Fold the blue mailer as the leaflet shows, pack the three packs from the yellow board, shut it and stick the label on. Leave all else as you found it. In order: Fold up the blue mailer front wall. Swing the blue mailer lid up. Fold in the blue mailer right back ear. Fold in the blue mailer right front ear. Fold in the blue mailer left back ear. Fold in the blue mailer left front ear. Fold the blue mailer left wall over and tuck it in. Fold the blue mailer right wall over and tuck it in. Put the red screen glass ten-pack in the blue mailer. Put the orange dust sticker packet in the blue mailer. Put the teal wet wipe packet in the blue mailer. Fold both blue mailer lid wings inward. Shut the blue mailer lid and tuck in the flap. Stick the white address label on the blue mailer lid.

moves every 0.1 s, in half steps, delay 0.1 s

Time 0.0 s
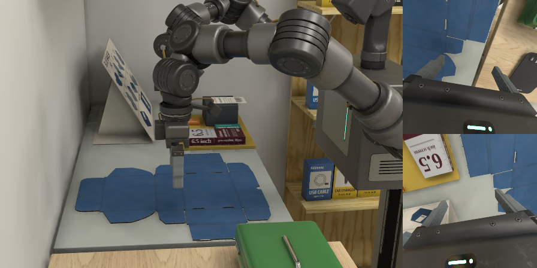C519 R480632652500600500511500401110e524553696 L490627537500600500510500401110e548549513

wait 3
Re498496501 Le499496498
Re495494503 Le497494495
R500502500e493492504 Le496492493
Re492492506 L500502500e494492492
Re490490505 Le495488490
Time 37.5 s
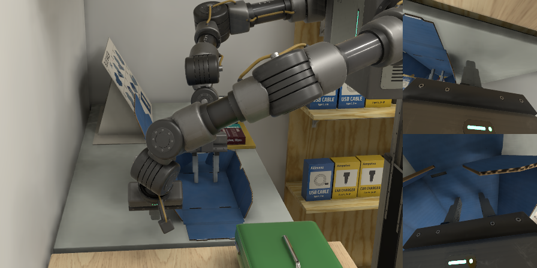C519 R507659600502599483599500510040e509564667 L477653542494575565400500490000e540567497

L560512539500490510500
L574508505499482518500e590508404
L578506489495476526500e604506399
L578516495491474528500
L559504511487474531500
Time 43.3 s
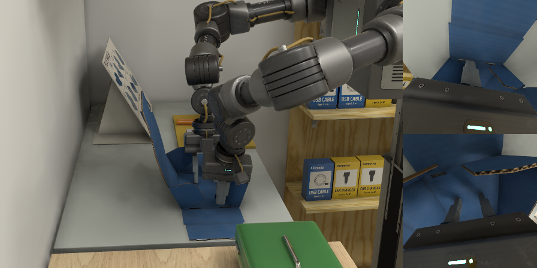C519 R507659600502599484599500510040e509564667 L515655559490595529401490497000e545560489

L499496476494540504500
L499496476492540504500
L501498474492540504500
L501498474492540504500
L501500476492540504500e492480506
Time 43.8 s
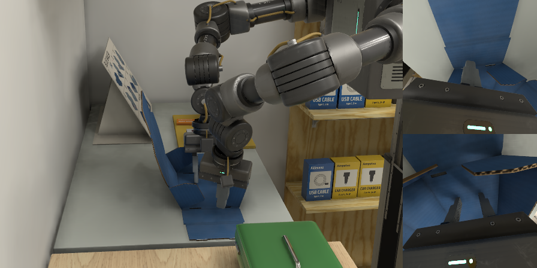C519 R507659600502599483599500510040e509564667 L516653553495596527406487530000e545556488

L501500476490542504540
L503500470488550505540
L506504464486560507540
L508506460486568507540
L508508460486570507540
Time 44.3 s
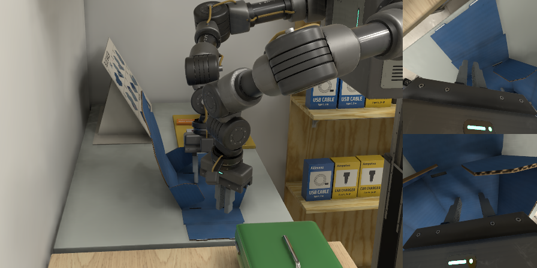C519 R507659600502599483599500510040e509564667 L517653546500598519426487566026e544552489

L510508458484570507539
L510508458484570509500e492480506
Re502516500 L510510460484572509500e500490500
L508510462486566507500e506502494
L505508474490546504500e508510492
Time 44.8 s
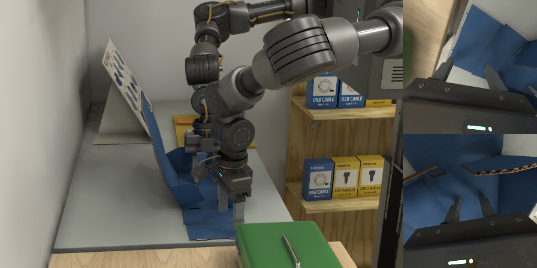C519 R507659600502599483599500510040e509564667 L520654537500600506476494597073e544549489

hold
hold
hold
L496516500
L498528500
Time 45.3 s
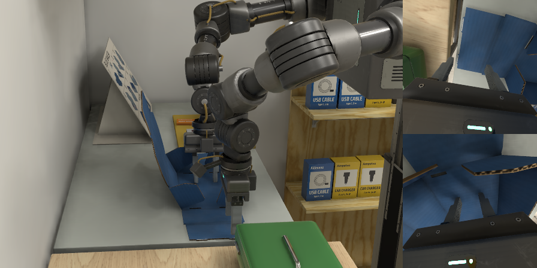C519 R507659600502599483599500510040e509564667 L521655535499600503490497599073e544550488

L498530500
L496520500
L496514500
L496512498
hold
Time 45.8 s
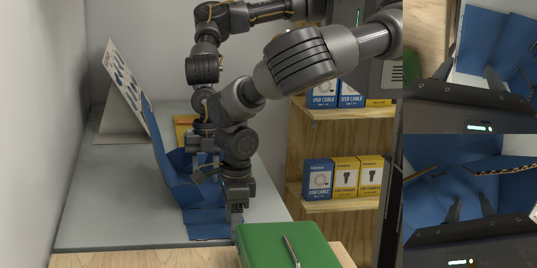C519 R507659600502599483599500510040e509564667 L522659535500600503490497599072e544553489

L496506498
hold
L496506498500500500486
hold
hold
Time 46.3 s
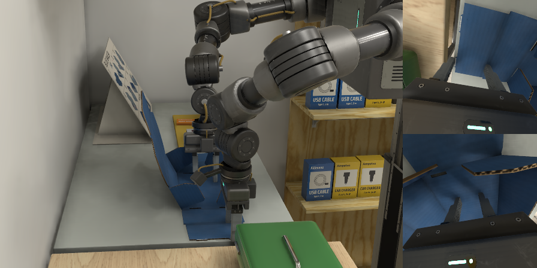C519 R507659600502599483599500510040e509564667 L521659535499600503490497599062e544553489

hold
hold
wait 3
L496506502498500498500
L496504502492500498500
L496502502484500497500
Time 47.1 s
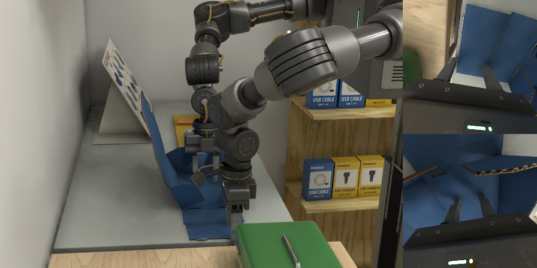C519 R507659600502599483599500510040e509564667 L521659535499600502490498599061e543553490

L496500502474500495500
L496496504466500496500
L496496504466500496500
L494498504470502497500
L494500504476502497500
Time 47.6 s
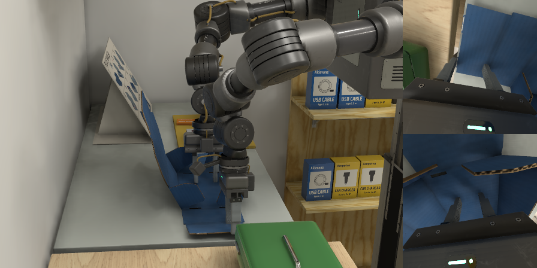C519 R507659600502599483599500510040e509564666 L521657535502598479489522597061e533552505

L494500504478502497500
L496500504478502495500
L496502506476502495500e469504573
L496502506476502495500e470496579
L496502506478502497500e472492581
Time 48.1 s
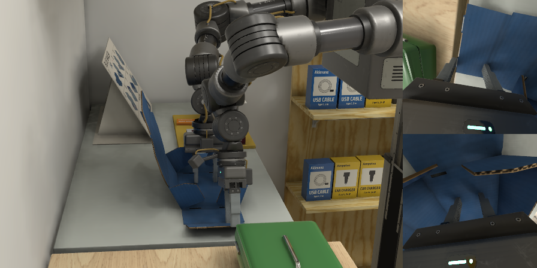C519 R507659600502599483599500510040e509564666 L521655535504592461490540591060e526551520

L496504504486502497500
hold
hold
hold
R498492498 L494508494514502499506
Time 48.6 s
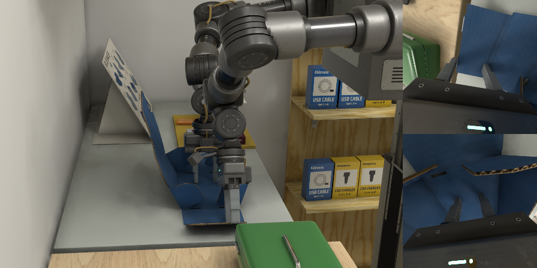C519 R507659600502599483599500510040e509564667 L521655536505589455490545589060e524550526

R498462498500500500540 L491504486528502501460
R496432500500500500540 L487494481538502504460
R496416506500500500540 L487482475540500504460
R499416522500500500540 L485472473540500506460e570486373
R498426540502500500540 L481474469540500504462
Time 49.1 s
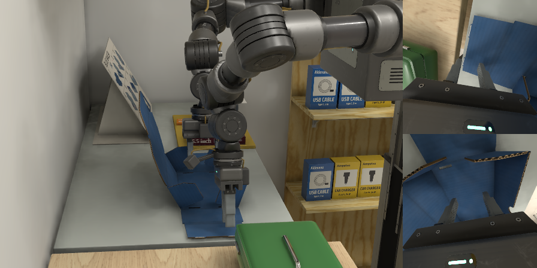C519 R506645602502599483599500510072e508555670 L518652531502598480490520598024e534545502

R491444558508502502534 L474492459538500504500
R483462567516504503500 L468512449536500504500
R479480569524504503500e500456502 L468538457526500503500
R479494563526504503500e501458488 L473552471514500503500
R486500541518504503500 L481542489
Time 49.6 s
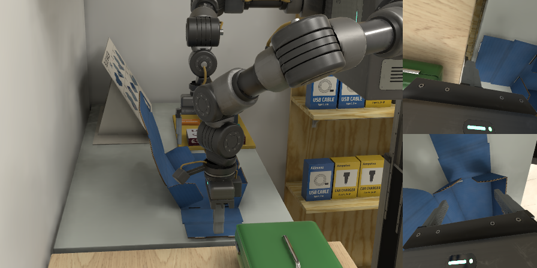C519 R503636616499600496600501508106e507544675 L512656522500600505490495599000e547549485

hold
hold
R500500502 L502500502500500500500
hold
hold
